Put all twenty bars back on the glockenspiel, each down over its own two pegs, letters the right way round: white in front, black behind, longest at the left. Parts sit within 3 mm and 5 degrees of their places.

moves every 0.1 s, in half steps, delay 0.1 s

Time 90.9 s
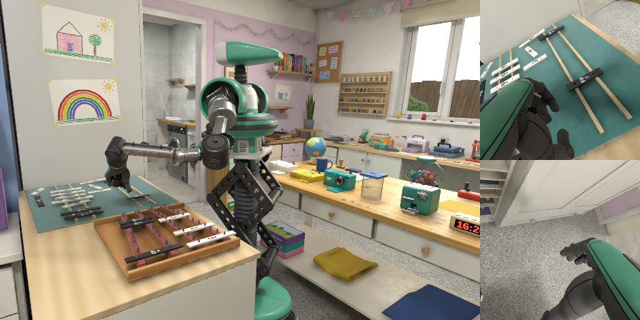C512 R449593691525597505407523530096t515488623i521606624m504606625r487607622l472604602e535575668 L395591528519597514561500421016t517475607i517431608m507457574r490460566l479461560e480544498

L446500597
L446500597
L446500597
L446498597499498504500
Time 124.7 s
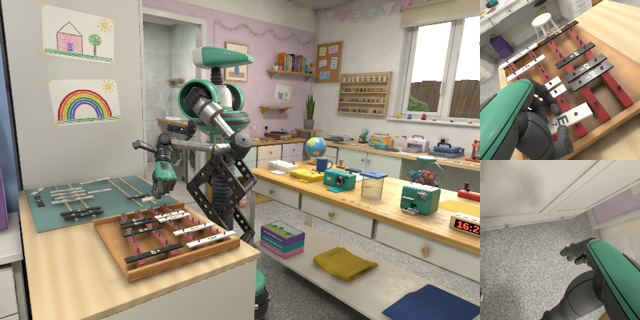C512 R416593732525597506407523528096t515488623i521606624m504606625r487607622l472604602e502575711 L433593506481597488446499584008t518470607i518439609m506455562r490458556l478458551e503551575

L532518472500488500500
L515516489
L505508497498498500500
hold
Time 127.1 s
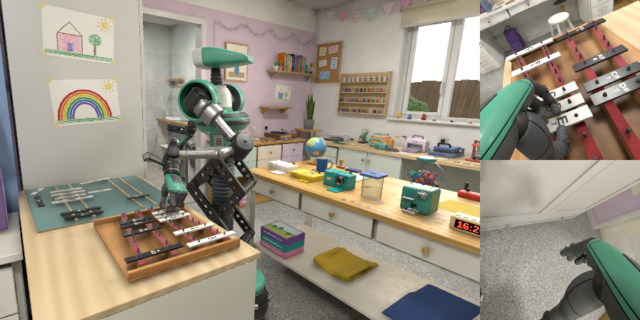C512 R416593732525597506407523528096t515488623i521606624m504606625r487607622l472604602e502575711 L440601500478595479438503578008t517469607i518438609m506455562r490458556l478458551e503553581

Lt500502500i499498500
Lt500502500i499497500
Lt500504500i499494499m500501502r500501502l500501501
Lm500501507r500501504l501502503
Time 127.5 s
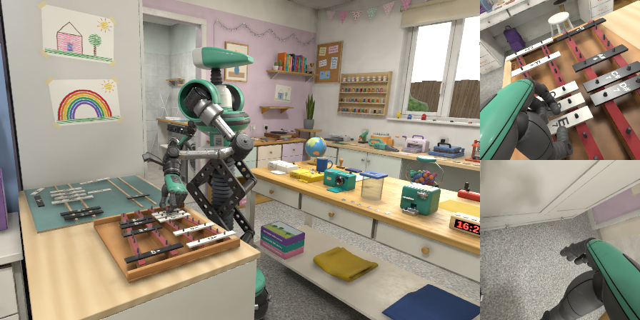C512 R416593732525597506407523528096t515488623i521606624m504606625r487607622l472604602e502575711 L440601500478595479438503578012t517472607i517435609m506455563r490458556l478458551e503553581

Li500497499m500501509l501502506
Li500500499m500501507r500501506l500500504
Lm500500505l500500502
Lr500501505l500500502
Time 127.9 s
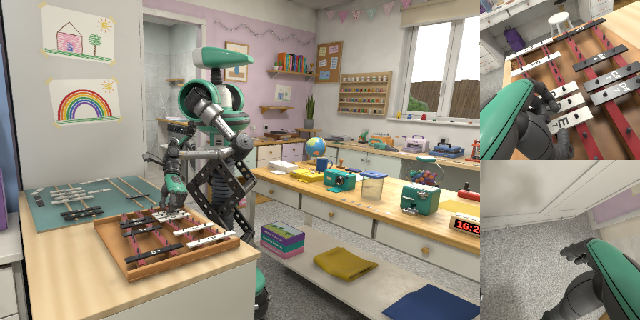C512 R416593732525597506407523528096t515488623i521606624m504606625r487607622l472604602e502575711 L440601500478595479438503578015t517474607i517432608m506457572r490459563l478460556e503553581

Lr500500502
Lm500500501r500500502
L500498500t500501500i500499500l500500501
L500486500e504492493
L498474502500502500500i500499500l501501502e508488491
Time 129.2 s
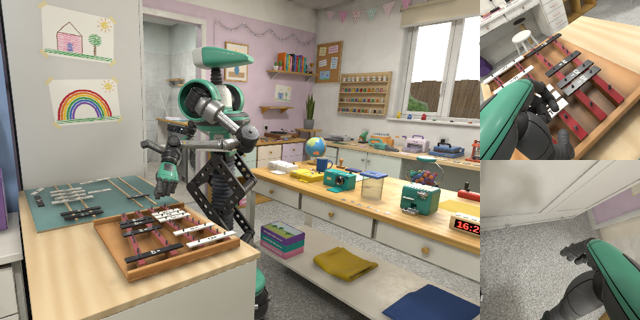C512 R416593732525597506407523528096t515488623i521606624m504606625r487607622l472604602e502575711 L427592510473596490475503597016t517475607i517431608m506457574r490460566l479461559e510542578

L462498529502538498500e504496501
L462500529500538498500e502496498
L461500531500538500500e500500500
L461498531500538500500e501496494
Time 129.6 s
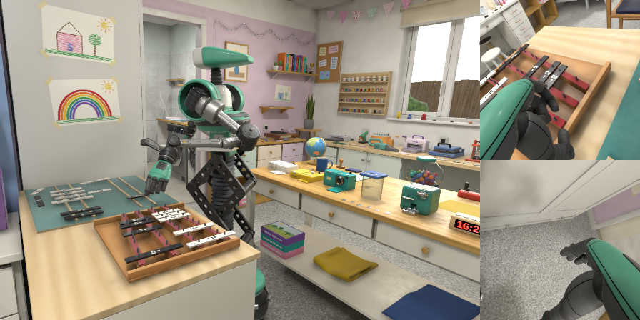C512 R416593732525597506407523528096t515488623i521606624m504606625r487607622l472604602e502575711 L419591516472596499503502600016t517475607i517431608m506457574r490460566l479461559e511542577

L461500531500538500500e497502495
L462500529500538498500e494502491
L462500529500538498500
L461500531500538500500e494494478
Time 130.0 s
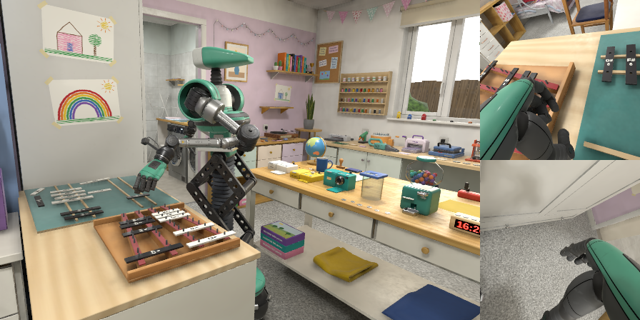C512 R416593732525597506407523528096t515488623i521606624m504606625r487607622l472604602e502575711 L410591523474596507531502595016t517475607i517431608m506457574r490460566l479461559e510541574

L461500531500538500500e489504482
L459498531500538500500e487498473
L459498531500538500500
L461500531500538498500e483492464
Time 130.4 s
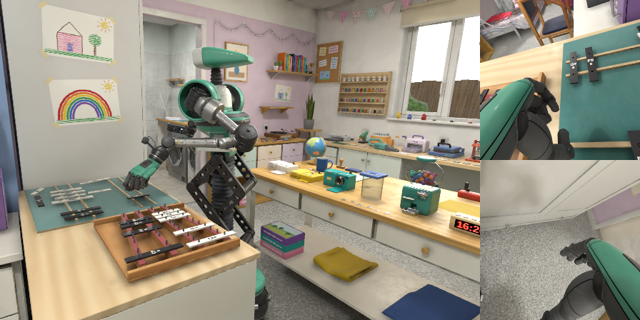C512 R416593732525597506407523528096t515488623i521606624m504606625r487607622l472604602e502575711 L403591529477596513554502584016t517475607i517431608m506457574r490460566l479461559e508541570

L462500529500538498500e477506471
L459498531500536500500e474514476
L459498531500536500500e471524484
L459498531498538500500e465532489
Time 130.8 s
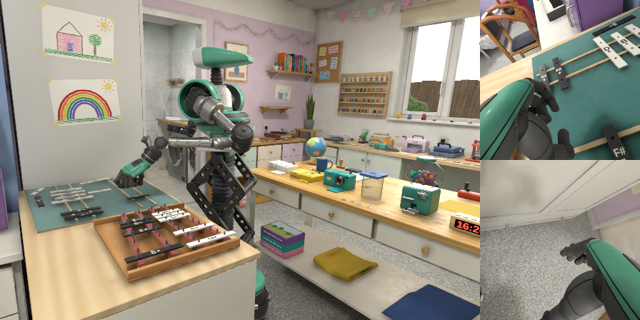C512 R416593732525597506407523528096t515488623i521606624m504606625r487607622l472604602e502575711 L393592537483597519577501564016t517475607i517431608m506457574r490460566l479461559e502543563

L460498529498538500500e461536492
L461498531500538500500e461524482
L461498531500538500500e462506466
L459500531498538500500
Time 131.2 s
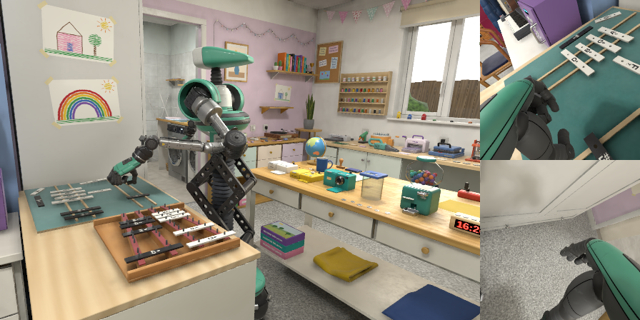C512 R416593732525597506407523528096t515488623i521606624m504606625r487607622l472604602e502575711 L384591544489597523592501539016t517475607i517431608m506457574r490460566l479461559e493548558

L459498531498538500500
L459498533500536500500
L461498533500536500500
L461498531498538500500
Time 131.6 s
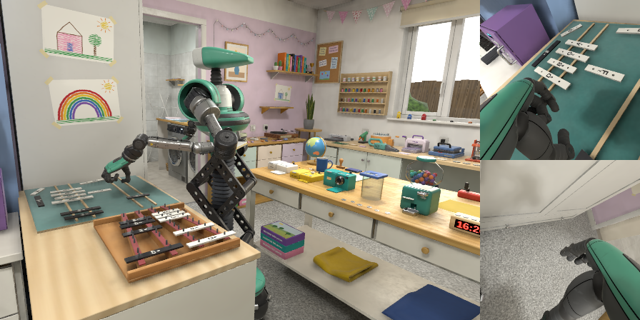C512 R416593732525597506407523528096t515488623i521606624m504606625r487607622l472604602e502575711 L376592550496597524599501512016t517475607i517431608m506457574r490460566l479461559e483546549

L461498531498538500500
L459498531500538500500
L459500533500538500500
L459500533498536500500
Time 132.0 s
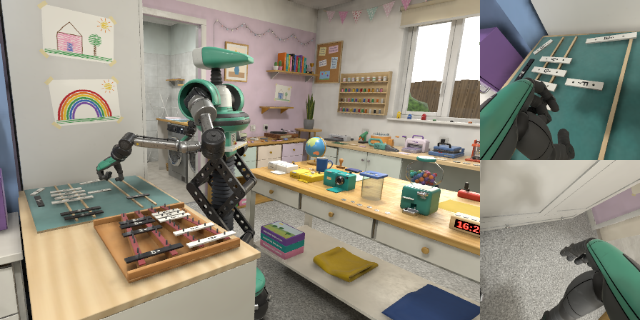C512 R416593732525597506407523528096t515488623i521606624m504606625r487607622l472604602e502575711 L367591557504597523599500483016t517475607i517431608m506457574r490460566l479461559e470544542

L461498531498536502500
L461498531500538502500
L461500533500538500500
L459504533498536500500
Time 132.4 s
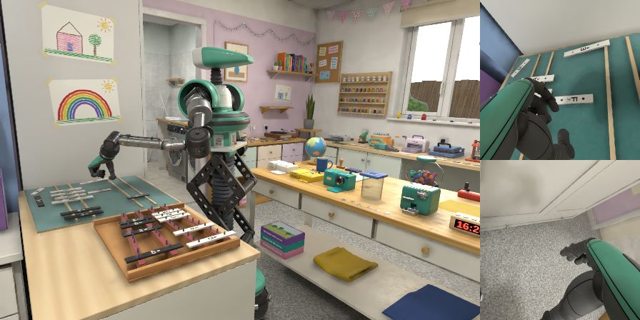C512 R416593732525597506407523528096t515488623i521606624m504606625r487607622l472604602e502575711 L359592564510597520590500456016t517475607i517431608m506457574r490460566l479461559e456542538

L459510533498536502500
L461516531500536502500
L464530527500534502500
L469544522500528502500
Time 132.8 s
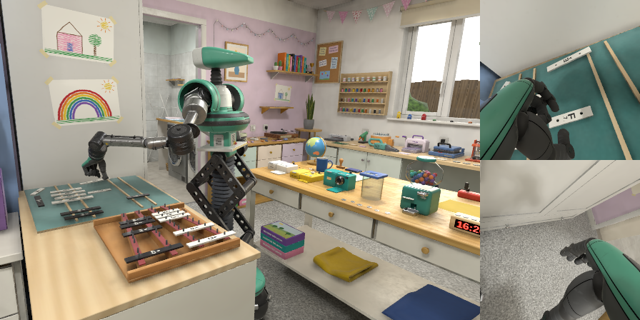C512 R416593732525597506407523528096t515488623i521606624m504606625r487607622l472604602e502575711 L350595571515598516574500433016t517475607i517431608m506457574r490460566l479461559e440540538

L479544514500518502500
L491534506
hold
L502504500500500500500
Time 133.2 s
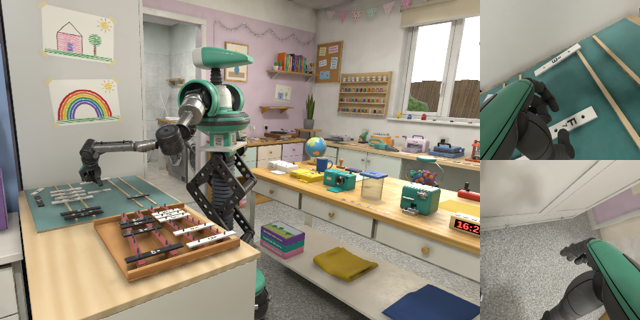C512 R416593732525597506407523528096t515488623i521606624m504606625r487607622l472604602e502575711 L347603573516598514566500425016t517475607i517431608m506457574r490460566l479461559e434542540

hold
hold
L499506504
L501514506
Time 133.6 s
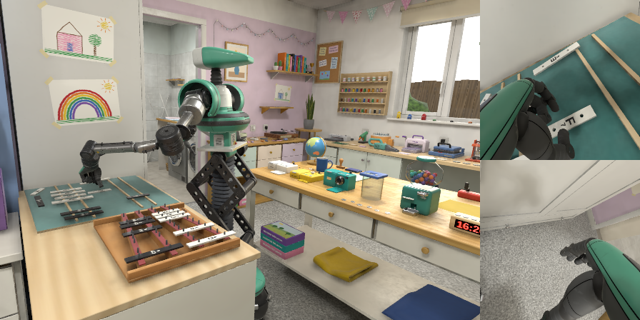C512 R416593732525597506407523528096t515488623i521606624m504606625r487607622l472604602e502575711 L347603574516598514566500425016t517475607i517431608m506457574r490460566l479461559e434542541

L503524507500498502500
L503530507
L503526505
L500516502
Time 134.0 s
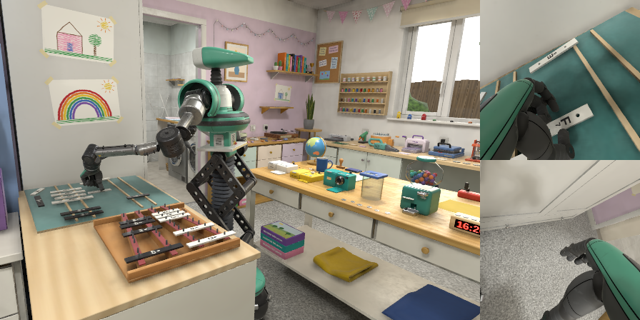C512 R416593732525597506407523528096t515488623i521606624m504606625r487607622l472604602e502575711 L347609575515598514567500425016t517475607i517431608m506457574r490460566l479461559e435545542

L500508502
hold
hold
Lt500497500i500503500
Lt500495500i500505500
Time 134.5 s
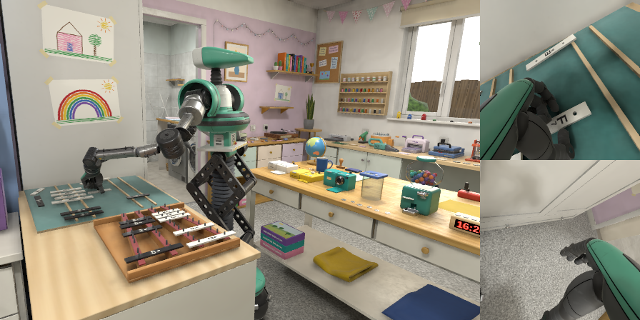C512 R416593732525597506407523528096t515488623i521606624m504606625r487607622l472604602e502575711 L347610575515598514567500425016t517475607i517431608m506457574r490460566l479461559e435545543

hold
Li500505500
Lt500498500i500505500
Li500505500
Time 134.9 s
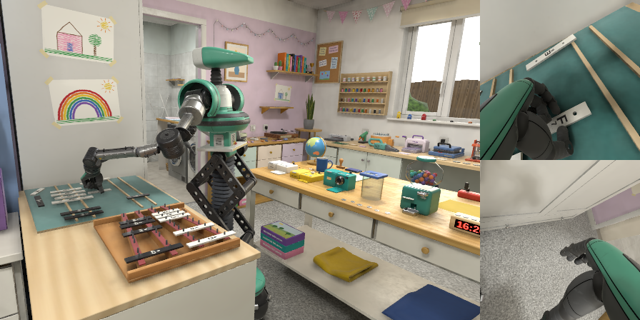C512 R416593732525597506407523528096t515488623i521606624m504606625r487607622l472604602e502575711 L347610575515598514567500425008t517470607i518437608m506457574r490460566l479461559e434545543

Lt500501499i500502499
Lt501498498i501504498m500500498r500500498l500500499
Li501503498m500500497r500500497l500500498
Lt501495498i501504498m500500497l500500498
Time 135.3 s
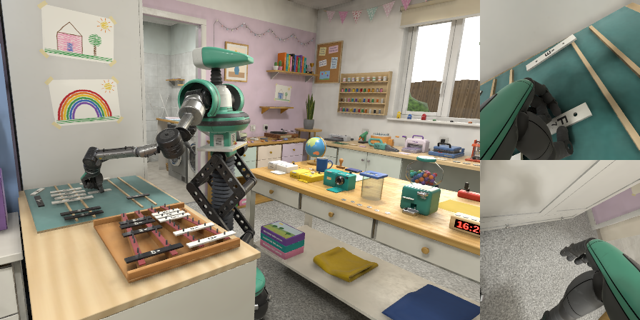C512 R416593732525597506407523528096t515488623i521606624m504606625r487607622l472604602e502575711 L347610575515598514567500425008t518471607i518439608m507457573r490460565l479461559e434545543

Lt500495498i501506498m500500497r500500497l500500498
Li501507497m500500497l501499498
Lt500494497m500500497r500500497l501499498
L500500500
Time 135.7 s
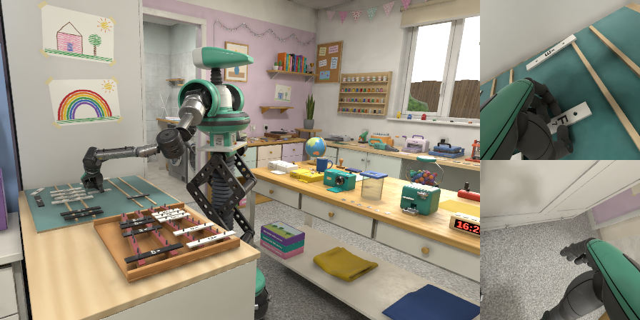C512 R416593732525597506407523528096t515488623i521606624m504606625r487607622l472604602e502575711 L347610575515598514567500425007t518470607i518438608m507456569r491460562l479460556e434545543

L500488500t500493497i501508496m500500497r499499498l500500498
L502472498500498500500
L507448495502492500500t500492496i501510495m500499498r500499498l500499498
L516432489500486500500t500490495i502511495m500499498r500499498l500499498
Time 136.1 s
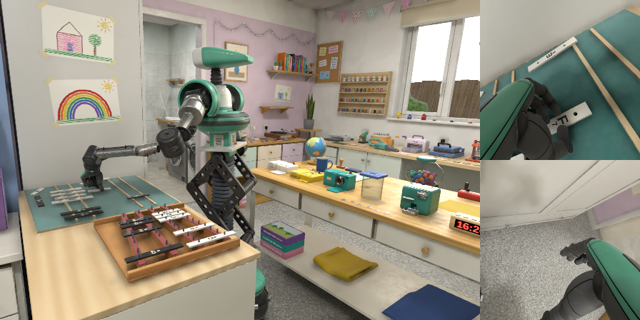C512 R416593732525597506407523528096t515488623i521606624m504606625r487607622l472604602e502575711 L347606575515598514568500426007t518470607i518438608m507456566r490459559l479460554e437543540

L526436483500478498500
L533452478500468498500m500499498r500499498l500499498
L536468473500464498500
L538480471500464498500e572500498
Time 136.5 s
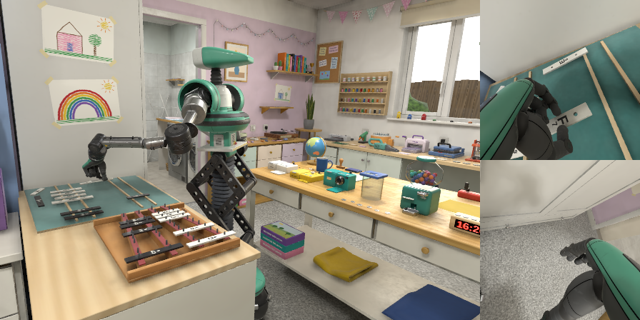C512 R416593732525597506407523528096t515488623i521606624m504606625r487607622l472604602e502575711 L353594571512598517581500441008t518470607i518439609m507455563r490458557l478458551e449540537

L538490471502464500500e571504504
L536494471500462500500
L537498469500462498500
L536498471500464498500
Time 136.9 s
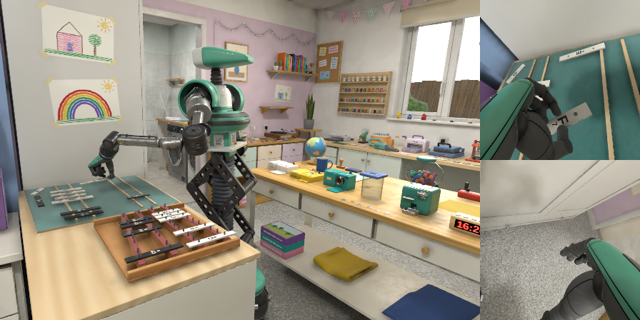C512 R416593732525597506407523528096t515488623i521606624m504606625r487607622l472604602e502575711 L361591564507598520594501466008t518470607i518439609m507455563r490458556l478458551e464541538

L538502471500464498500
L536500471500464500500
L536500471500464500500
L536500471500464500500
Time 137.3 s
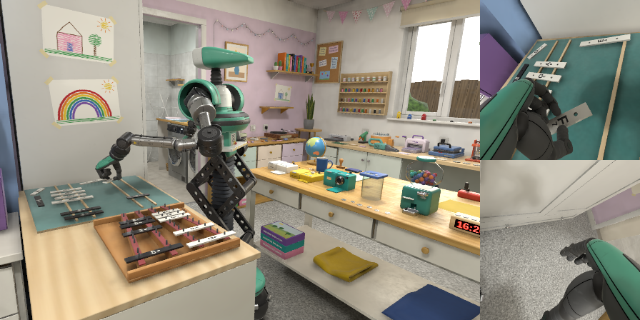C512 R416593732525597506407523528096t515488623i521606624m504606625r487607622l472604602e502575711 L369591558501598522600500493008t518470607i518439609m507455563r490458556l478458551e477543544

L538500471500462500500e550526547
L538500471500462500500e546534556
L538502471500464498500
L536500471500464498500
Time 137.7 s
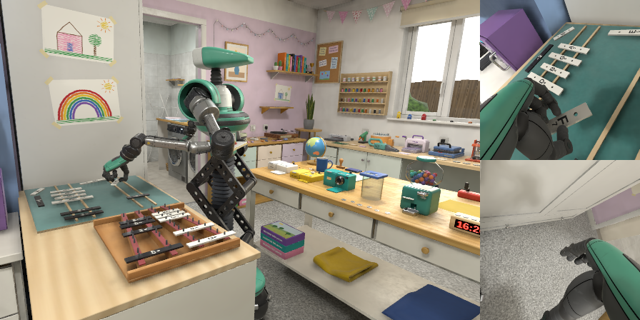C512 R416593732525597506407523528096t515488623i521606624m504606625r487607622l472604602e502575711 L376592552496598522598501518008t518470607i518439609m507455563r490458556l478458551e486547552

L536500471500462498500
L536500471500462500500
L536500471500464500500
L538500473500464500500e530500535
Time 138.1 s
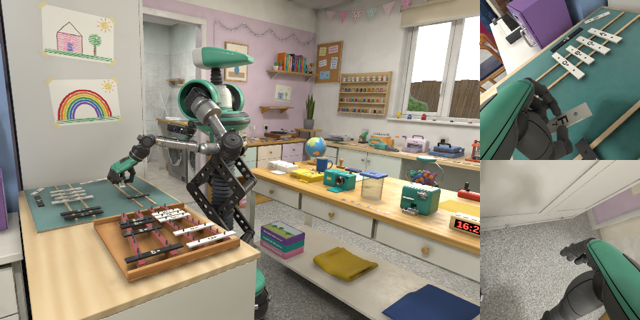C512 R416593732525597506407523528096t515488623i521606624m504606625r487607622l472604602e502575711 L385592545490597520588500547008t518470607i518439609m507455563r490458556l478458551e495550563

L538500473500462500500e526500534
L536500471500462500500
L536500471500464498500
L536500471500464498500
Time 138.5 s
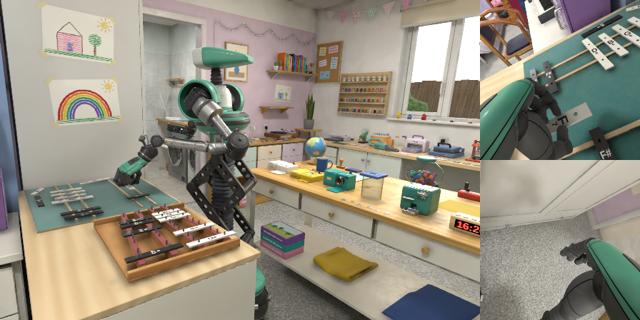C512 R416593732525597506407523528096t515488623i521606624m504606625r487607622l472604602e502575711 L393592539484597516572500570008t518470607i518439609m507455563r490458556l478458551e500551571

L536500473500462500500
L536500473500462500500
L538500471500464500500
L536500471500464500500e508500520
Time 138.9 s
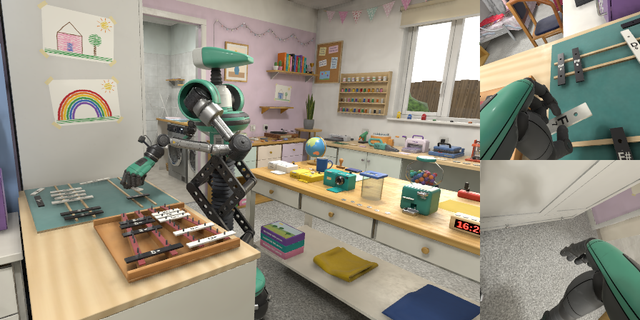C512 R416593732525597506407523528096t515488623i521606624m504606625r487607622l472604602e502575711 L401592532481597512550499587008t518470607i518439609m507455563r490458556l478458551e502554580

L536500473500462498500e515484499
L536500473500462498500e513484495
L536500473500462500500e512482492
L536500473500462500500e509490496
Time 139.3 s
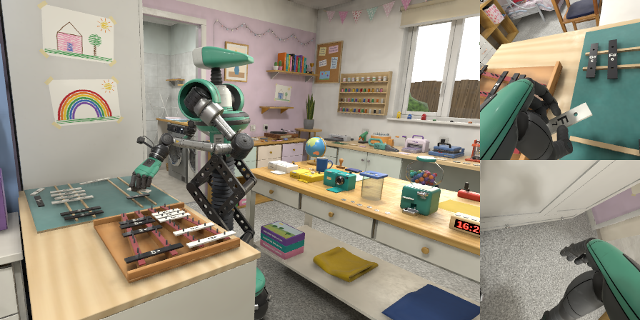C512 R416593732525597506407523528096t515488623i521606624m504606625r487607622l472604602e502575711 L408592527479597507527499596008t518470607i518439609m507455563r490458556l478458551e504552580

L536500473500464500500e502496498
L536500471500464500500e498502502
L536500471500462498500e496502497
L536500473500462498500e495504495
